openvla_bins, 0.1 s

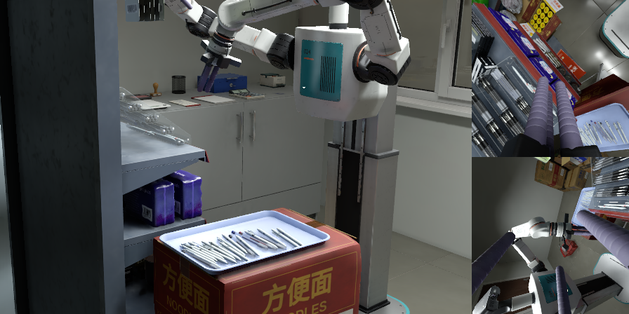R -191 -509 2002, 44 57 -69, -87 46 -17, 116. L -103 -216 1967, -38 80 46, 92 30 23, 16. Camera 1436, 2 -97 -25

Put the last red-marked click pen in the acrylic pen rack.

128 128 128 128 128 128 255 129 127 129 128 128 128 35
